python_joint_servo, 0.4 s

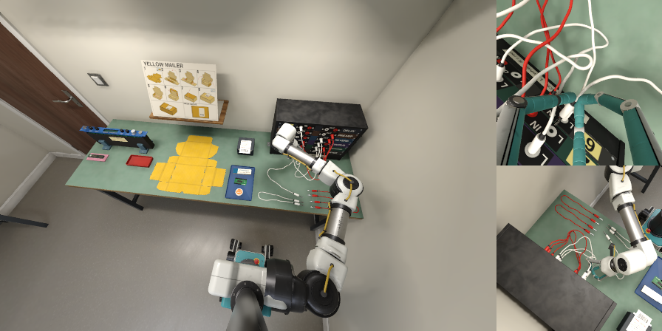R joints 91 26 -95 83 69 -94 -40, 727 -187 949, 20 -32 -93, -9 94 -34, 1, tips 0 -12 199, 3 2 200, -4 3 201. Torso joints 351. Base. Camera 78 5 1860, 50 8 -86, 16 -99 0
arm.servo_j([1.591, 0.451, -1.650, 1.451, 1.208, -1.647, -0.691])
arm.gripper.move(0.001)
arm.move_thumb(0.000, -0.012, 0.199)
arm.move_index(0.003, 0.002, 0.200)
arm.move_middle(-0.004, 0.003, 0.201)
torso.move(0.351)
base.move(0.000, 0.000, 0.000)

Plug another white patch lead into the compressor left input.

arm.servo_j([1.582, 0.496, -1.657, 1.520, 1.137, -1.582, -0.698])
arm.gripper.move(0.006)
arm.move_thumb(0.000, 0.000, 0.195)
arm.move_index(-0.012, -0.007, 0.193)
arm.move_middle(0.013, -0.008, 0.192)
